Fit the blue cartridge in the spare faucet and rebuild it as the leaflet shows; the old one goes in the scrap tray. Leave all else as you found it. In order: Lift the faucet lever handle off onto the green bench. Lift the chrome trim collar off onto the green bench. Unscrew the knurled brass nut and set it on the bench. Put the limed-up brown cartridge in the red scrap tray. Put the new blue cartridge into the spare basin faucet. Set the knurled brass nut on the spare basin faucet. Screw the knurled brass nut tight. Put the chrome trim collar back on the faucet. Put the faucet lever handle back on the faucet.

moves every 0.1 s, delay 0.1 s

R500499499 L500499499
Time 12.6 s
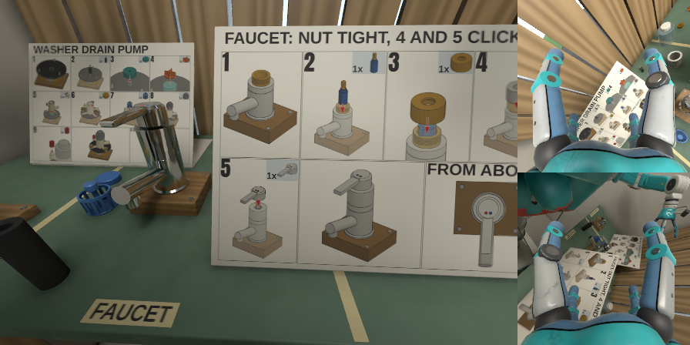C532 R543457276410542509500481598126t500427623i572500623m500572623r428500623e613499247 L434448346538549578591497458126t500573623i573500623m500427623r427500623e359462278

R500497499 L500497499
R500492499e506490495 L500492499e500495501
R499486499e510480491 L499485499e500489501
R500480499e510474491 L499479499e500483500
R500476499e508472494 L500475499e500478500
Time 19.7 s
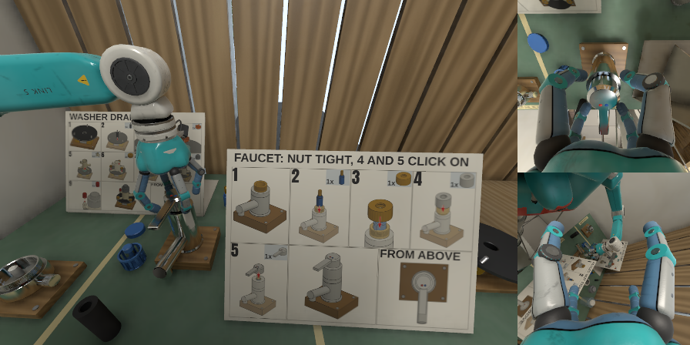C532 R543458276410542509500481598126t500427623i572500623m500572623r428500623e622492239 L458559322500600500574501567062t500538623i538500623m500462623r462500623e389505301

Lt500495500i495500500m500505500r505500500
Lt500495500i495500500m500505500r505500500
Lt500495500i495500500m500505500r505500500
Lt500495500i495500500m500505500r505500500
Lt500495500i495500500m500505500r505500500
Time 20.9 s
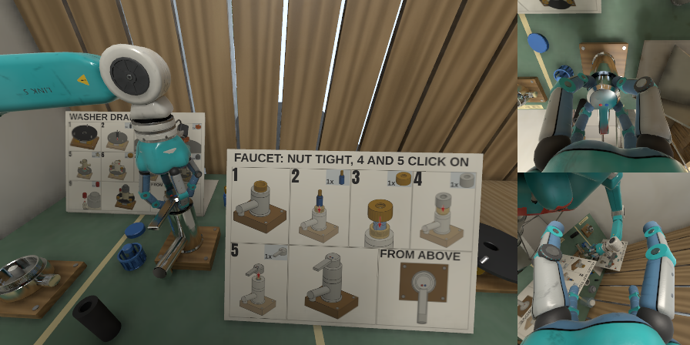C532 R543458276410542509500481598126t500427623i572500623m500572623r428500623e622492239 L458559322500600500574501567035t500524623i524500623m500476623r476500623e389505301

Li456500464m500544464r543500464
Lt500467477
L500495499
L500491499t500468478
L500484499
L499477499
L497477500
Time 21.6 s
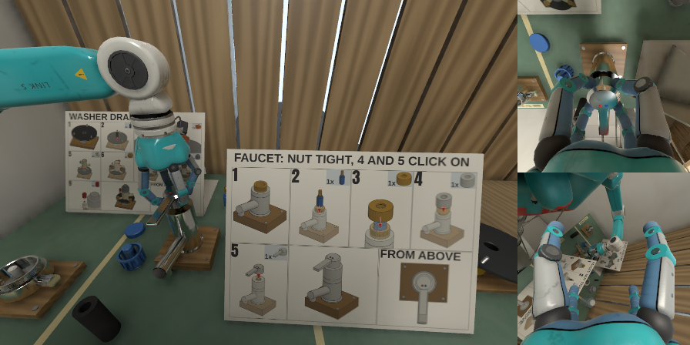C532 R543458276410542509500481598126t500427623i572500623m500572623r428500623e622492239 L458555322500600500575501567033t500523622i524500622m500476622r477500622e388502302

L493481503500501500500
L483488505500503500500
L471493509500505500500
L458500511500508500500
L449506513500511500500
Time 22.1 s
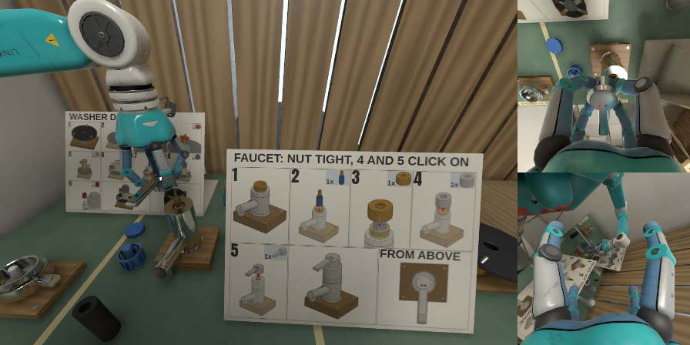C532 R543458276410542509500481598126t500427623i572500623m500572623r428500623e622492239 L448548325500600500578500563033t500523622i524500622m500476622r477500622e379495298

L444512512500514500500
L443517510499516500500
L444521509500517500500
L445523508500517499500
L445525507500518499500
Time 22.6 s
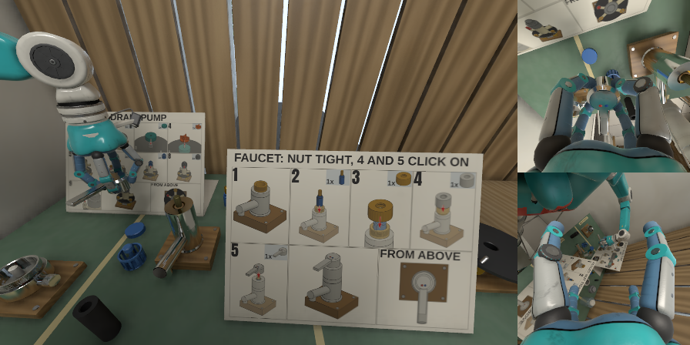C532 R543458276410542509500481598126t500427623i572500623m500572623r428500623e622492239 L418557332500600500592500539033t500523622i524500622m500476622r477500622e364485285

L446528506500518500500
L448530505500518500500
L449532504500517500500
L451534504501515500500
L454537503501514499500
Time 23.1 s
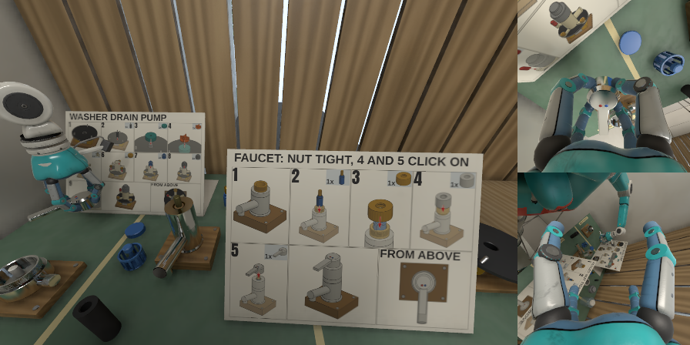C532 R543458276410542509500481598126t500427623i572500623m500572623r428500623e622492239 L389574335500600500600500508033t500523622i524500622m500476622r477500622e360486279

L462536502500512499500
L472533501500508500500
L483527500501505501500
L493521499
L499516500500501500500
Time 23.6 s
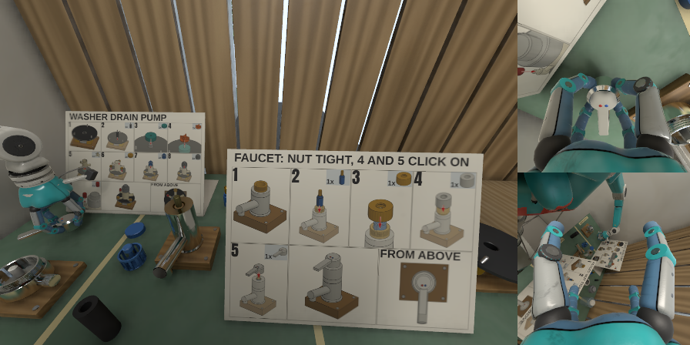C532 R543458276410542509500481598126t500427623i572500623m500572623r428500623e622492238 L373592336500600500600500492033t500523622i524500622m500476622r477500622e363497278

L501512500
L500507500
hold
hold
hold
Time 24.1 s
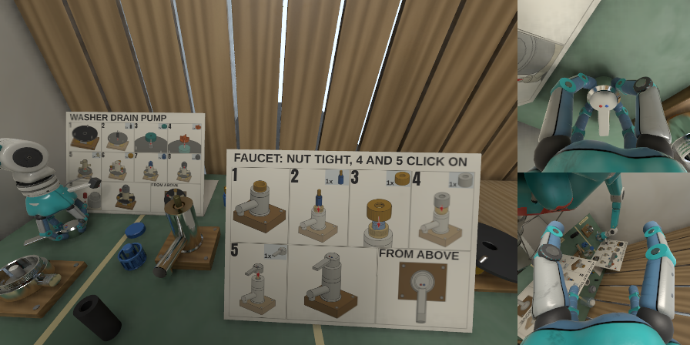C532 R543458276410542509500481598126t500427623i572500623m500572623r428500623e622492239 L373595337500600500600500492033t500523622i523500622m500476622r477500622e364499279

Lt500482491i474500486m500526486r526500486
Lt500499500i499500500m500501500r501500500
Lt500501500i501500500m500499500r499500500
Lt500502500i502500500m500498500r498500500
L500504499t500503500i503500500m500497500r498500500
Lt500508500i508500500m500492500r492500500
Lt500515500i516500500m500484500r485500500
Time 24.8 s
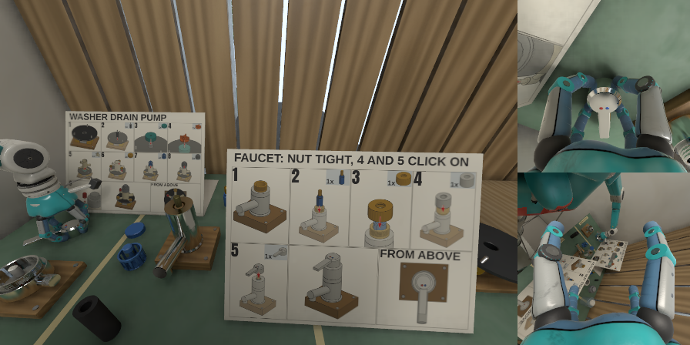C532 R543458276410542509500481598126t500427623i572500623m500572623r428500623e622492239 L373596337500600500600500492040t500527623i526500622m500474622r473500623e364500279

Lt500511500i518500500m500482501r483500500
Li517500501m500483501r484500500
Li512500501m500487501r488500500
L499495498i508500500m500489500r496500500
L499484498i505500500m500492500r504500500
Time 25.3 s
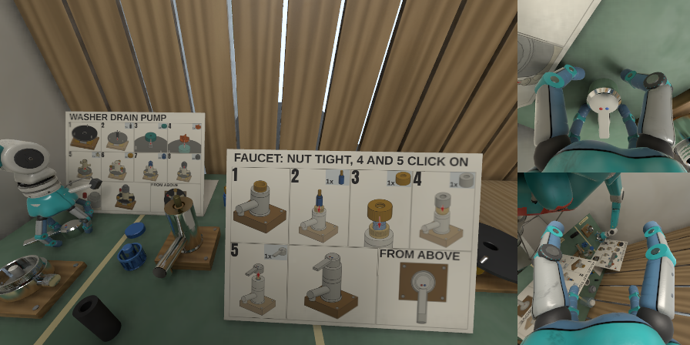C532 R543458276410542509500481598126t500427623i572500623m500572623r428500623e622492239 L373596337500600500600500491069t500539623i545500623m500457623r454500623e364499279

L502472499i497500500m500501500
L506463499i493500501m500507501r505500501
L515457499m500508501
L527453499500500500500i495500500r502500500
L538454498
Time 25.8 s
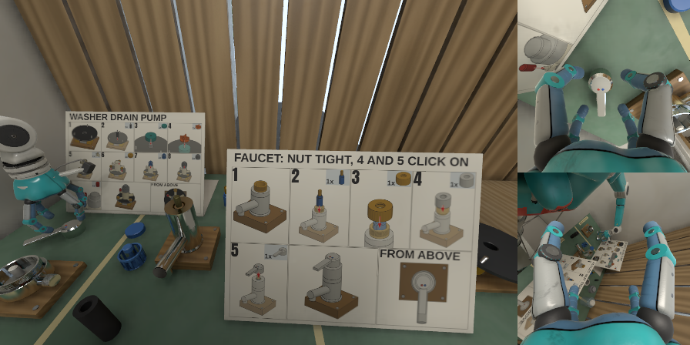C532 R543458276410542509500481598126t500427623i572500623m500572623r428500623e622492239 L378579336500600500600500492068t500539623i542500624m500458623r459500623e359485278

L544457496
L548461495500500500500i499500500
L551465494
L553469493
L555473492500501501500
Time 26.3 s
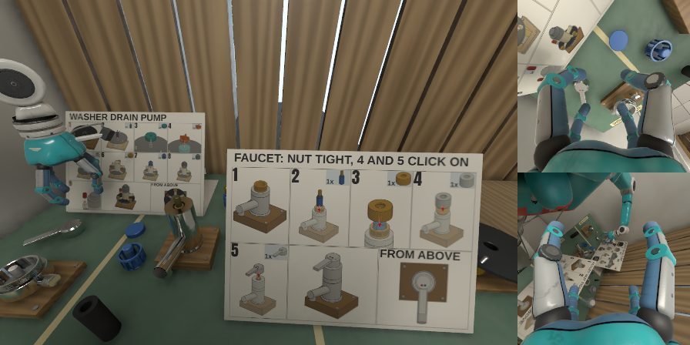C532 R543458276410542509500481598126t500427623i572500623m500572623r428500623e622492239 L404558334501600500600499492066t500539623i540500623m500460623r460500623e361479282

L557478491
L558482489500500500500
L559487488
L560493487
L557500486
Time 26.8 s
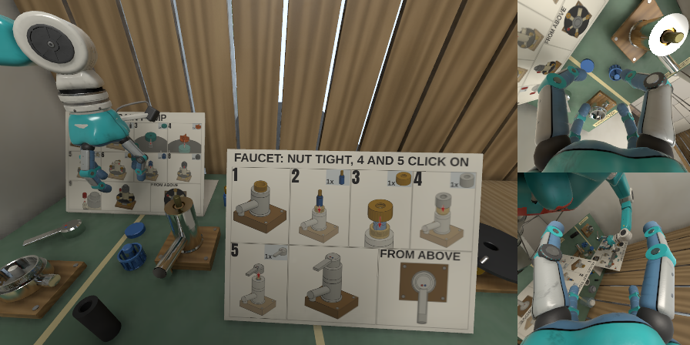C532 R543458276410542509500481598126t500427623i572500623m500572623r428500623e622492239 L435549328500600500600500491066t500539623i540500623m500460623r460500623e374490296

L551508486
L539516488
L526521491
L514524495
L505524497501500499500
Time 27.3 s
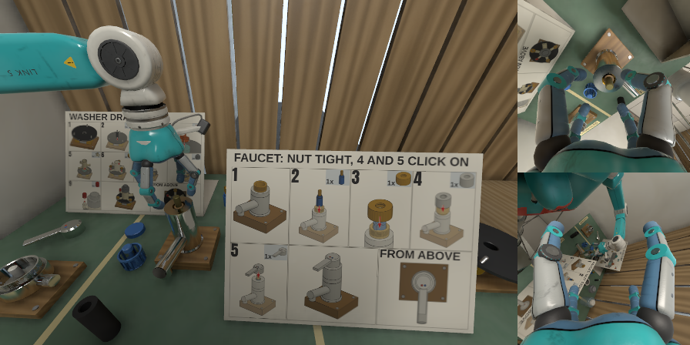C532 R543458276410542509500481598126t500427623i572500623m500572623r428500623e622492239 L457557322500600499600500491066t500539623i540500623m500460623r460500623e388502302

L501521499
L500515499
L500509499
hold
hold
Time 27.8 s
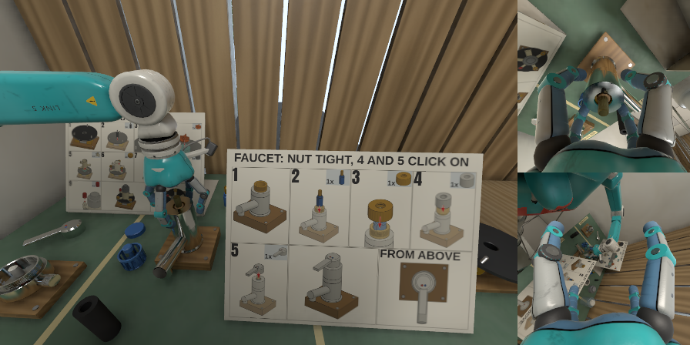C532 R543458276410542509500481598126t500427623i572500623m500572623r428500623e622492239 L458566322500600500600500491066t500539623i540500623m500460623r460500623e389506301

hold
Lt500496500i495500500m500505500r505500500
hold
Lt500496500i495500500m500505500
Lt500496500i495500500m500505500r505500500
Lt500496500i495500500m500506500r505500500
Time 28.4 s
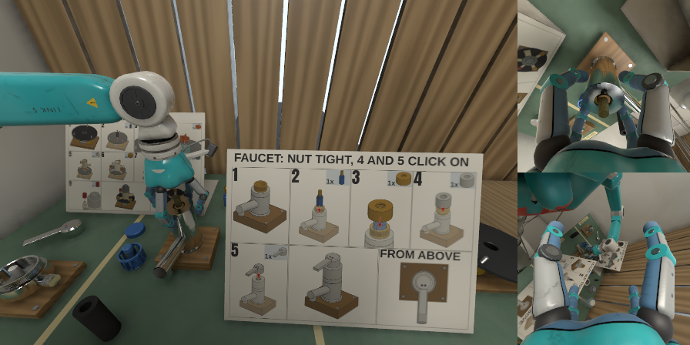C532 R543458276410542509500481598126t500427623i572500623m500572623r428500623e622492239 L458566322500600500600500491058t500536623i535500623m500464623r465500623e389506301

Lt500496500i495500500m500506500r505500500
Lt500496501i495500500m500501500r499500500
Lt500496501i499500500r499500500
Lt500494498i489500497m500513496r511500497
Lt500480491i470500486m500533485r532500487
Lt500469482i456500471m500547470r545500472
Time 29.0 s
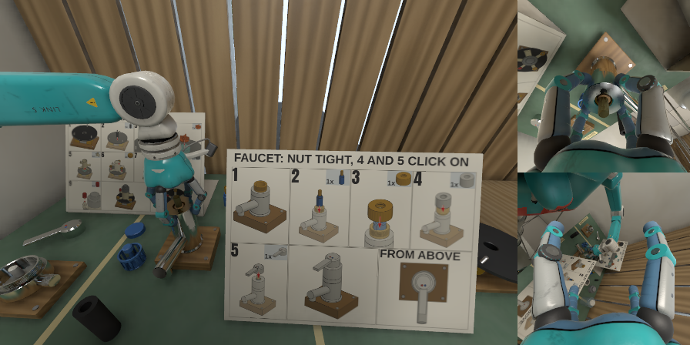C532 R543458276410542509500481598126t500427623i572500623m500572623r428500623e622492239 L458566322500600500600500491049t500530623i530500623m500468623r468500623e389506301

Lt500467479i454500466m500548465r547500467
Lt500467480r546500468
L500498500500500500500i455500467
L500495500t500468481
L500491499
L499485499
L499477499
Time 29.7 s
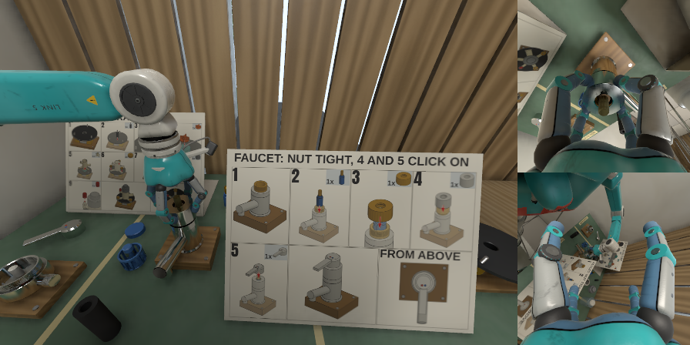C532 R543458276410542509500481598126t500427623i572500623m500572623r428500623e622492239 L458564322500600500600500491047t500529622i529500622m500469623r469500623e389505301

L499470499
L499467499
L500470501
L502477504500502500500
L506488511500505501500
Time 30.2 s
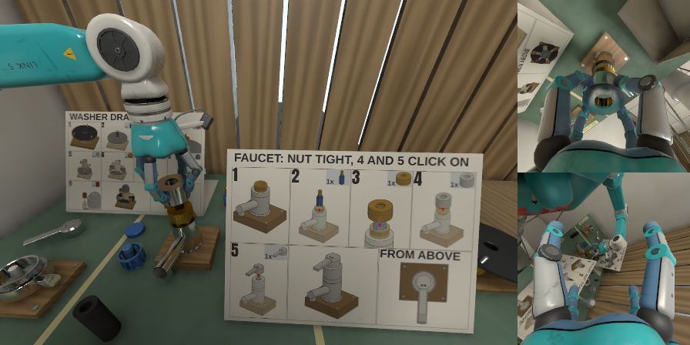C532 R543458276410542509500481598126t500427623i572500623m500572623r428500623e622492239 L458549323501600500600499491047t500529622i529500622m500469623r469500623e388498304

L511497520500507500500
L517508528499512500500
L520520535500518500500
L522532535500523500500
L520542531500527500500
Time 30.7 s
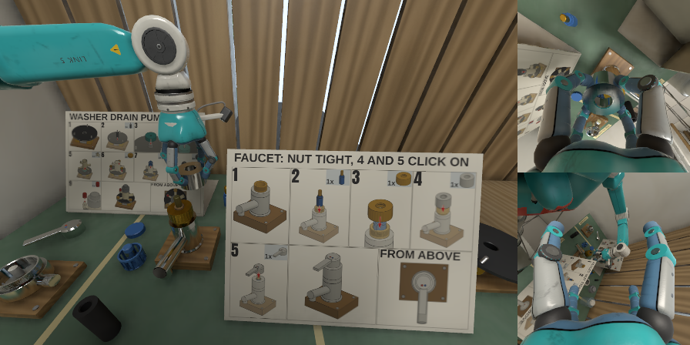C532 R543458276410542509500481598126t500427623i572500623m500572623r428500623e622492239 L466554337500600500595500469047t500529622i529500622m500469623r469500623e401500310

L517549525500528500500
L514553519501527499500
L510553512501524499500
L505549506501519499500e521522494
L502539502501512500500e516519493
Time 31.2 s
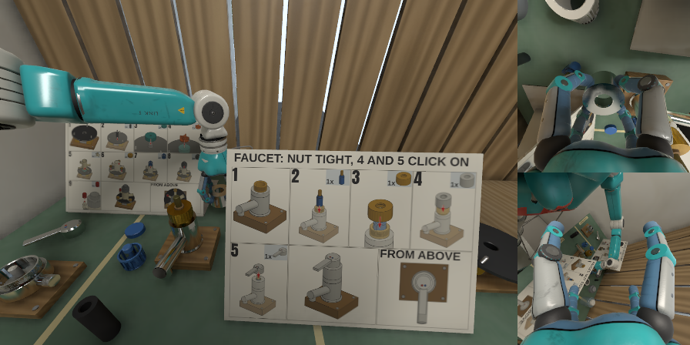C532 R543458276410542509500481598126t500427623i572500623m500572623r428500623e622492238 L473581348500600499570500429047t500529622i529500622m500469623r469500623e416510310

L501527500500505500500i455499468m501547466r546499468
L500517499i455499468m501547466r546499468
L500512499i455499468m501547466r546499468
L499507499i455499468m501547466r546499468
L500502499i455499468m501547466r546499468
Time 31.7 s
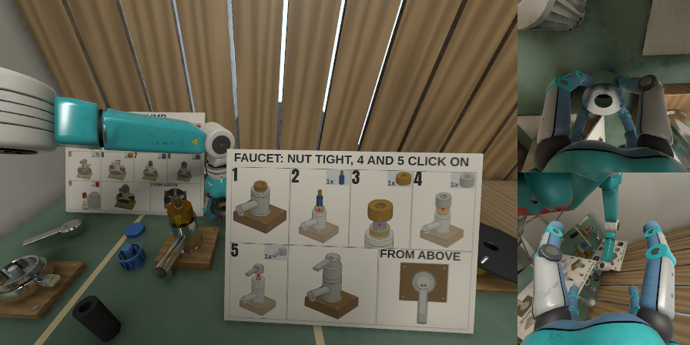C532 R543458276410542509500481598126t500427623i572500623m500572623r428500623e622492239 L473593349499600499565500424047t500529622i529500622m500469623r469500622e420514308

Li455498468m501547467r546499468
Li455498468m501547467r546499468
Li455498468m501547467r546498468
Lt500482492i473499488m501528488r527499488
Lt500499500i499500500m500501500r501500500
Lt500501500i501500500m500499500r499500500
Lt500502500i502500500m500498500r498500500
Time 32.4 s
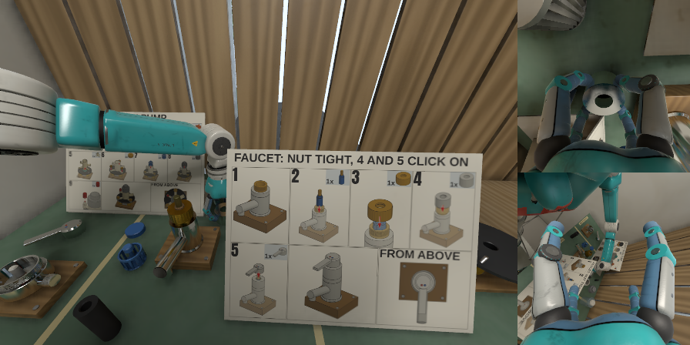C532 R543458276410542509500481598126t500427623i572500623m500572623r428500623e622492239 L473593349500600500565500424051t500531622i531500623m500467623r467500623e420514308

Lt500503500i503500500m500497500r497500500
Lt500506500i507500500m500495500r495500500
Lt500507500i507500500m500495500r495500500
Li505500500m500497500r497500500
Lt500502501
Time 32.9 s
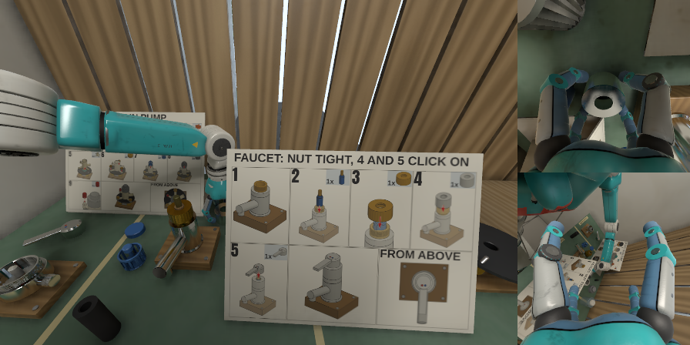C532 R543458276410542509500481598126t500427623i572500623m500572623r428500623e622492239 L473594348500600500565500424064t500539622i538500623m500462623r462500623e420514308

hold
L500492499
L500481499
L498469501501505500500
L494461503501514500500
L490453502500526500500
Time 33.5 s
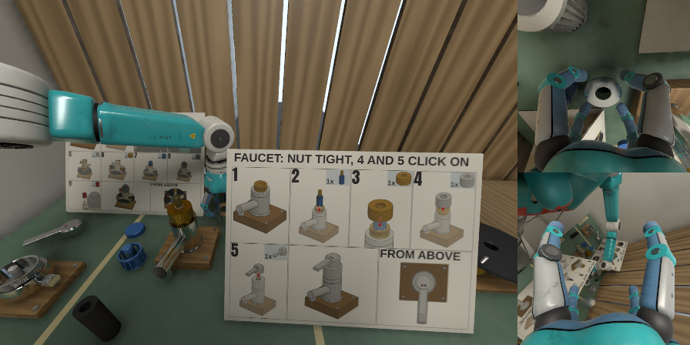C532 R543458276410542509500481598126t500427623i572500623m500572623r428500623e622492239 L473585349500600500560500420063t500538623i538500623m500462623r462500623e415509310

L486447500500540500500
L482446495500550500500
L480450487500554500500e470471501
L481459477500554500500
L482469467500552500500
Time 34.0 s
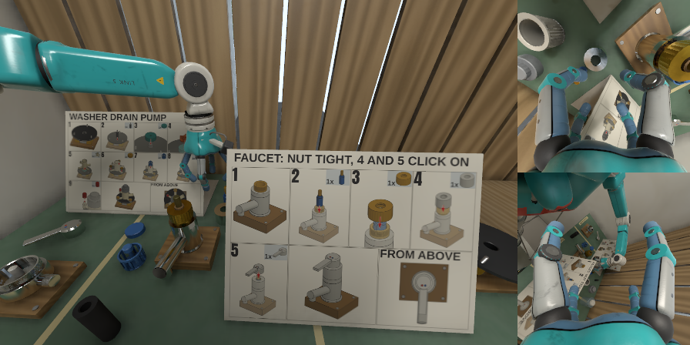C532 R543458276410542508500481598126t500427623i572500623m500572623r428500623e622492238 L465559346500600501483501401063t500538623i538500623m500462623r462500623e400493312

L484481461499548501500
L487494458499543501500
L491506461499537500500
L494516469500529500500
L497522479500519500500
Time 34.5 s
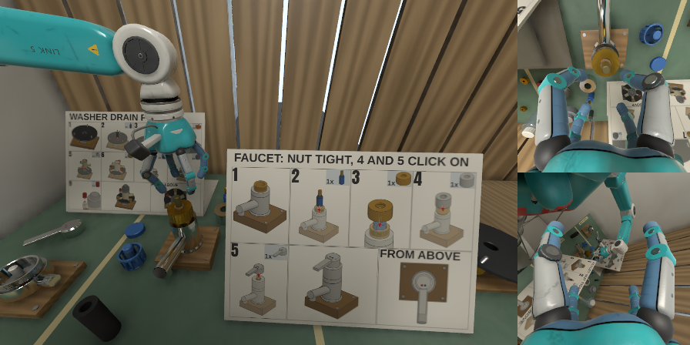C532 R543458276410542508500481598126t500427623i572500623m500572623r428500623e622492239 L458555326500600500417500444063t500538623i538500623m500462623r462500623e389489308

L499524490499510500500
L500521497499504500500
L500515500
L500509499
hold
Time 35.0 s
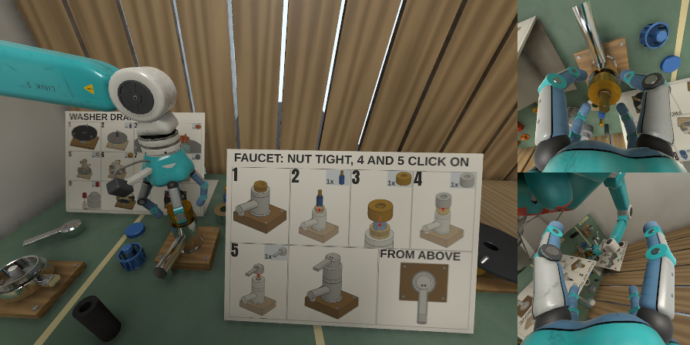C532 R543458276410542509500481598126t500427623i572500623m500572623r428500623e622492238 L457566322500600499410499456063t500538623i538500623m500462623r462500623e390494307

hold
hold
Lt500495500i495500500m500505500r505500500
hold
Lt500495500m500505500
Lt500494500i496500500m500505500r505500500
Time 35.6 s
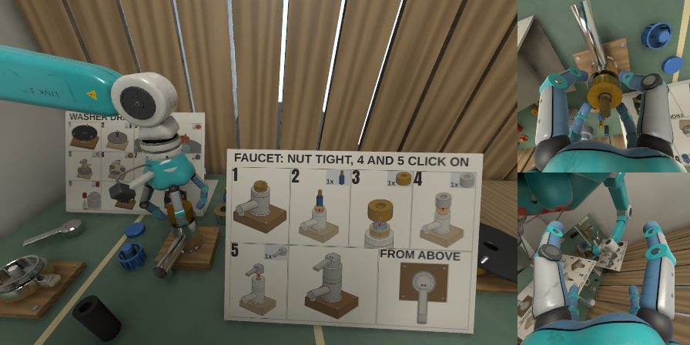C532 R543458276410542509500481598126t500427623i572500623m500572623r428500623e622492239 L458566322500600499410499456056t500534623i535500623m500465623r465500623e390494307

Lt500494500i496500500m500505500r505500500
Lt500494500i496500500m500505500
Lt500499500i496500500m500505500r504500500
Li496500500m500505500r505500500
Li496500500m500505500r500500501
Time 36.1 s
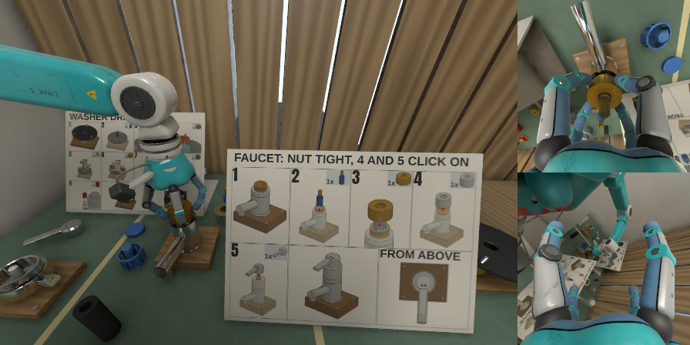C532 R543458276410542509500481598126t500427623i572500623m500572623r428500623e622492239 L457566322500600499410499456045t500530624i530500623m500471623r470500623e390494307

Li496500500m500500499r499500500
Lt500492498i492500498m500509497r510500497
Lt500478490i474500487m500528486r530500485
Lt500467481i460500472m500542471r544500470
Lt500465477i456500466m500545464r546500464
L500498500501488500500t500466478i457500467m500544465r545500465
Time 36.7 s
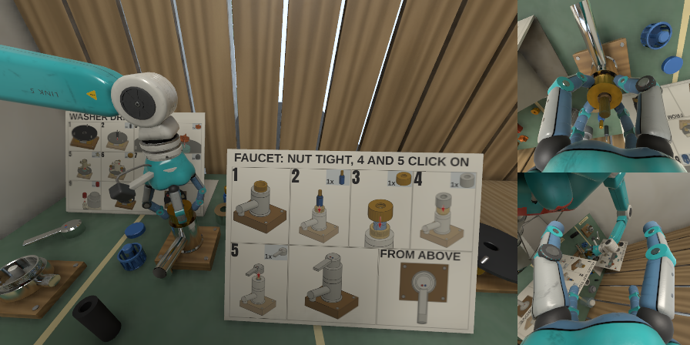C532 R543458276410542509500481598126t500427623i572500623m500572623r428500623e622492238 L458567322500600499410499456040t500527623i526500622m500474622r473500622e390494307

L500498500501466500500r544500466
L500498500500451500500i458500468
L500498500500445500500
L500498500500444500500
L500498499500444500500
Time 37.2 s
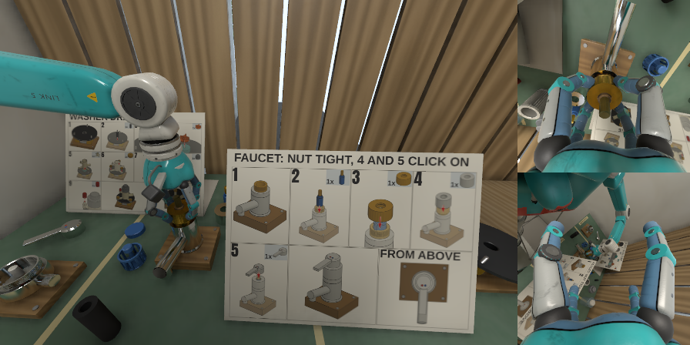C532 R543458276410542509500481598126t500427623i572500623m500572623r428500623e622492239 L458567322500600500463500407039t500527622i526500622m500474622r473500622e389498305

L500498499500445500500
L500498499500445500500
L500498499500444500500
L500498499500444500500e500515492
L500498499500445500500
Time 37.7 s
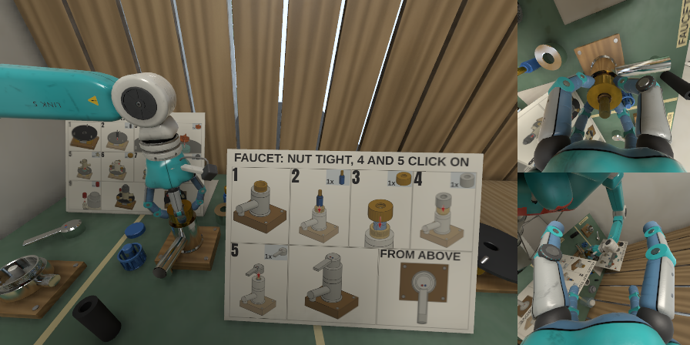C532 R543458276410542509500481598126t500427623i572500623m500572623r428500623e622492238 L457567322500600499560500420039t500527622i526500622m500474622r473500622e389504302

L500498499501445500500
L500498499501444500500
L500498500500444500500
L500498500500445500500
L501498500500445500500
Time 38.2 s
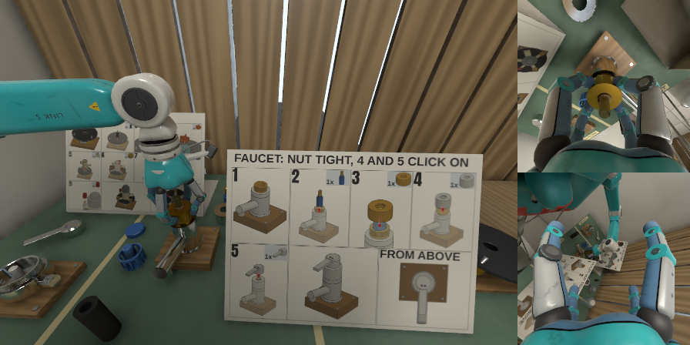C532 R543458276410542509500481598126t500427623i572500623m500572623r428500623e622492238 L457567322500600499599500510039t500527622i526500622m500474622r473500622e390512298

L501498500500444500500e504518490
L500498501501444500500
L500498501501445500500
L500498501501445500500
L500498501500444500500e503507496
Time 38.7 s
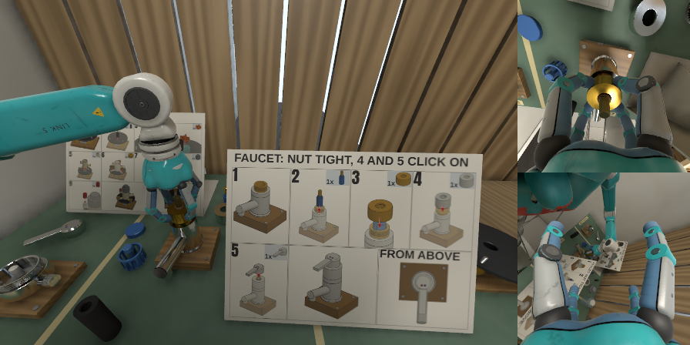C532 R543458276410542509500481598126t500427623i572500623m500572623r428500623e622492239 L457567322500600500544501590039t500527622i526500622m500474622r473500622e392521292

L500498501500444500500e500498502
L500498502500444500500e499498502
L500498502501445500500e501501500
L500498502501445500500e500500500
L500498502500444500500e500498501
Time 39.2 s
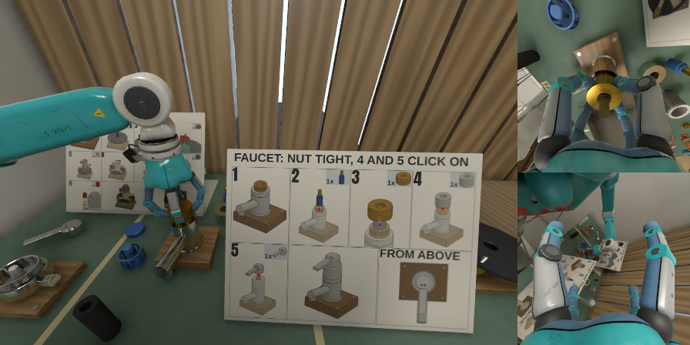C532 R543458276410542509500481598126t500427623i572500623m500572623r428500623e622492239 L458567322500600500446500584039t500527622i526500622m500474622r473500622e392521292

L500498502500444500500e500499501
L499498502500444500500
L499498502501457500500
L499498502501478500500
Lt500467479i457499467m499544465r544499466
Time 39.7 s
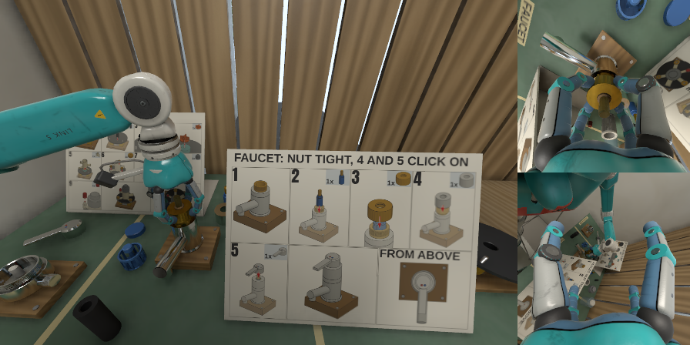C532 R543458276410542509500481598126t500427623i572500623m500572623r428500623e622492239 L458567322500600500401500510039t500527622i526500622m500474622r473500622e393524290

hold
Lt500467480i457499467m499544465r544499466
L499498502500502500500t500482492i474499488m499527487r527499487
L499498502500503500500t500500499i499500500m500501500r501500500
L499498502501506501500t500501500i501500500m500499500r499500500
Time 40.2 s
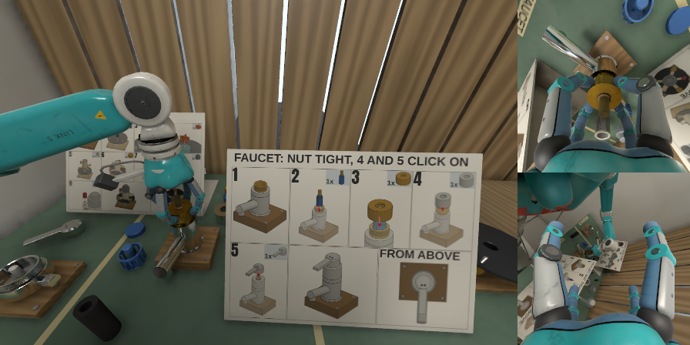C532 R543458276410542509500481598126t500427623i572500623m500572623r428500623e622492239 L458566322500600499400501509041t500528622i527500623m500474623r473500623e394524291

L499499502501510501500t500502500i502500500m500498500r498500500
L499499501500522500500t500503500i502500500m500497500r497500500
L499499500500539500500
L499499499500550500500i500500499
L500499499500554500500t500499500
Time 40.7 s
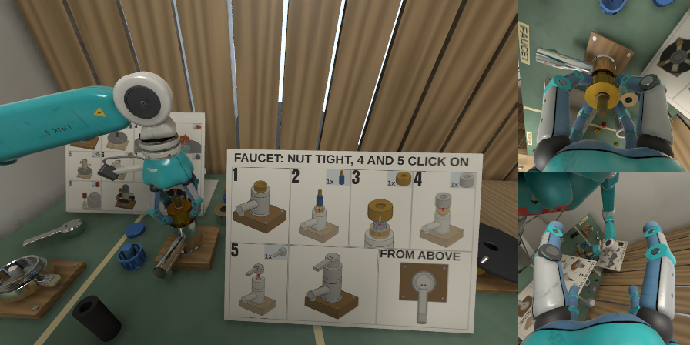C532 R543458276410542509500481598126t500427623i572500623m500572623r428500623e622492239 L458566322500600500419500558049t500532622i531500623m500469623r469500623e391518294

L500498499500555500500t500499500
L500498499500554500500
L500499499500554500500
L500499499500554500500
L500499499500554500500r499500500
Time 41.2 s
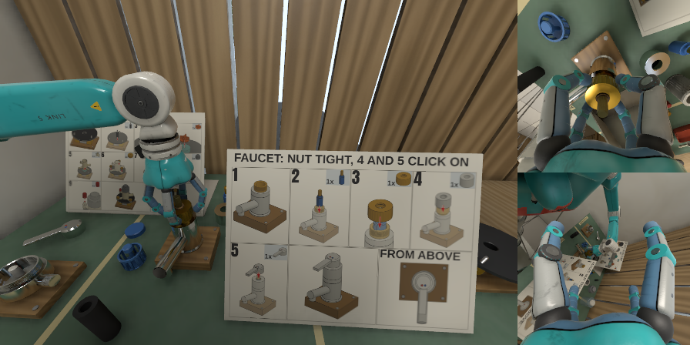C532 R543458276410542509500481598126t500427623i572500623m500572623r428500623e622492239 L458566322500600500505500600048t500531622i531500622m500469623r469500623e390510299

L500498499500554500500
L500498499500555500500t500501500i501500501m500498500
L500499499500554499500r499500500
L500499499500554499500m500499500
L500498499500554500500t500501500i501500500m500499500r499500500
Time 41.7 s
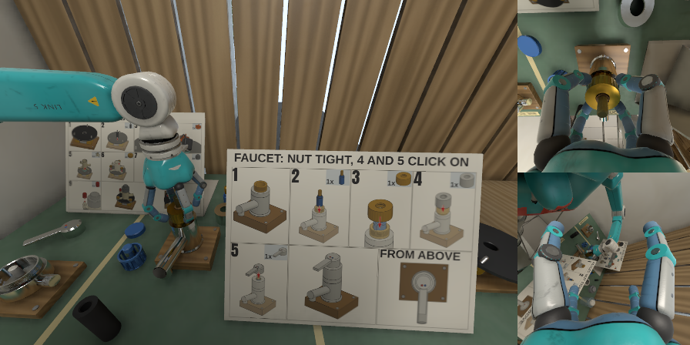C532 R543458276410542509500481598126t500427623i572500623m500572623r428500623e622492239 L458566322500600500587500549050t500532622i532500623m500468623r468500623e389502303

L500498499500554500500t500501501i501500500
L500499499500554500500t500501501
L500499499500555500500i501500500r499500500
L499499499500554500500
L500499499500554500500
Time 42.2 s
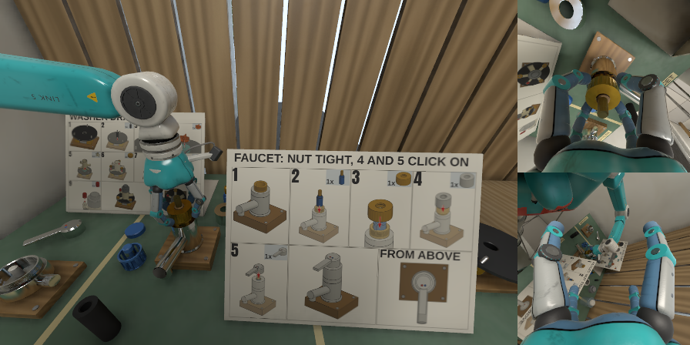C532 R543458276410542509500481598126t500427623i572500623m500572623r428500623e622492239 L458566322500600500588500453052t500533623i533500623m500467623r467500623e389497305

L500498499500554500500
L500498499500554500500
L499498499500554500500
L500499499500554500500
L500499499499554500500
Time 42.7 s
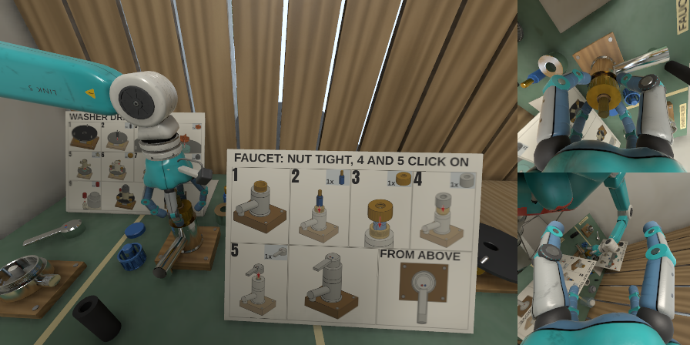C532 R543458276410542509500481598126t500427623i572500623m500572623r428500623e622492239 L458566322499600500508500400052t500533623i533500623m500467623r467500623e390492308

L500499499499555500500
L500499499500555500500
L500498499500554499500
L499498499500554499500
L500498500500542500500
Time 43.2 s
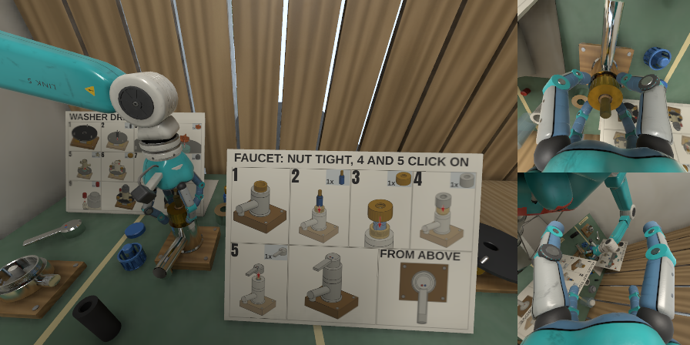C532 R543458276410542509500481598126t500427623i572500623m500572623r428500623e622492239 L458566322500600500420500440052t500533623i533500623m500467623r467500623e391487309

L500499499500521500500
hold
hold
hold
L500499499500498500500t500494500i496500500m500505500r504500500
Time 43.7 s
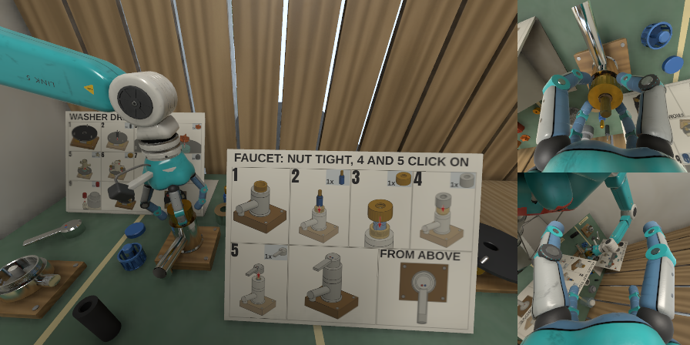C532 R543458276410542509500481598126t500427623i572500623m500572623r428500623e622492239 L458566322500600500410500456052t500533623i533500623m500467623r467500623e391487310

L500499499500495500500
L500499500500492500500t500494500i496500500m500505500r504500500
L500498500500487500500t500499500i496500500m500505500r499500500
L500498499500471500500i496500500m500505500
L500499499500455500500t500500499i496500500m500501500
